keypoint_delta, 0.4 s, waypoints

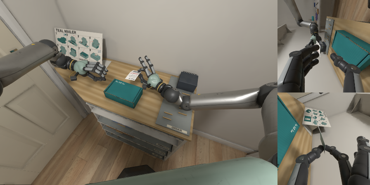R 7 428 513, -68 -1 73, 18 -97 15, 0, tips 0 -8 145, 23 91 138, 0 6 147, -23 91 138. L -194 405 458, 94 32 -15, -30 95 10, 30, tips 0 27 145, 23 -20 146, 0 -20 146, -23 -21 146. Base. Head -8 50. Camera 609, 0 77 64, 100 0 0

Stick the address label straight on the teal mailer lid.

R433515500500491500504493502t500504499i500500500m500493498r500501499 L498527502522451512503456531t500497500i500499500m500498500r500499500 B500500500 E500500
